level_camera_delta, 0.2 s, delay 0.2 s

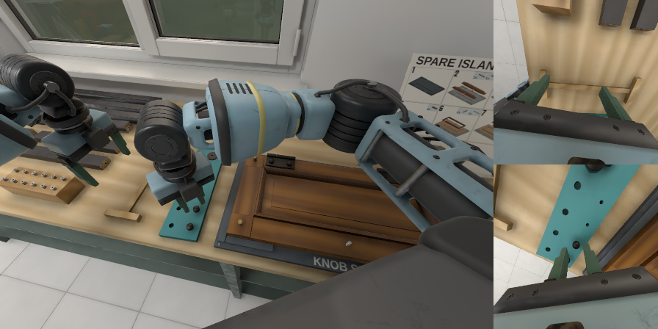R -125 383 219, 0 100 0, 83 0 56, 28. L -339 345 302, 0 100 1, 31 0 95, 95. Base. Head -17 49. Camera 439, 0 75 66, 100 0 0

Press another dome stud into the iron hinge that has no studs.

R501516500 L500500500 B500500500
